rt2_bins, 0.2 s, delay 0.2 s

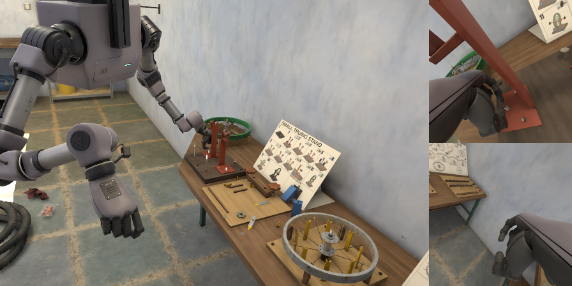R 440 -420 362, 0 0 -100, 93 -37 0, 10, tips 15 28 108, 22 64 110, 5 43 74, -11 40 66, -27 38 60. L 155 632 55, -1 -2 -100, -40 -92 3, 3, tips 15 -32 108, 22 -56 110, 5 -45 64, -12 -42 57, -27 -39 52. Base. Camera 843 -871 871, -36 83 -42, 90 43 6

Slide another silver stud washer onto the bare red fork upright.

0 128 128 128 128 128 128 227 128 128 128 128 128 128 128 128 128 128 128 128 128 128 128 127 127 126 128 128 128 255 128 128 128 128 128 128 128 128 128 128 128 128 128 128 128 128 128 128
